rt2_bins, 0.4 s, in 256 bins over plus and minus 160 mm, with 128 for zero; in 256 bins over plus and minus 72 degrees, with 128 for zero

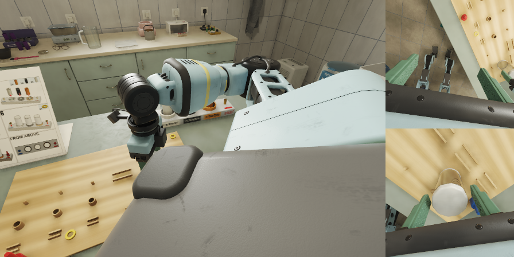R 348 -361 101, -1 0 -100, 20 -98 0, 74. L 431 -34 317, 0 0 -100, 0 -100 0, 110. Base. Head -70 40. Camera 129 -80 503, 26 -72 -64, -94 -34 0

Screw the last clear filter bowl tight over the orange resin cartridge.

0 128 128 128 128 128 128 142 128 128 128 128 128 128 0 128 128 128 128 128
